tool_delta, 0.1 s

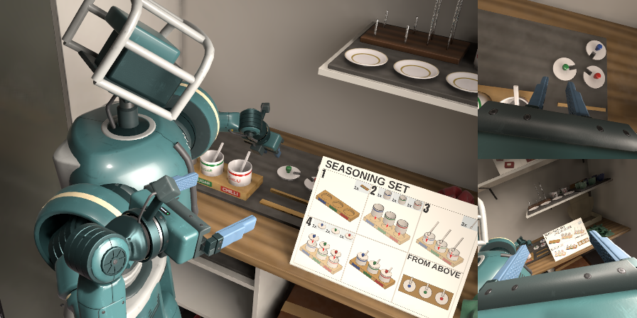R -11 519 680, 68 15 72, 71 11 -69, 110. L 136 955 1511, 35 77 53, 84 -1 -54, 33. Base. Camera 1089, 2 55 84, 100 -4 0

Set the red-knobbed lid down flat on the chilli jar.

R500500500 L517554519497496504500 B500500500
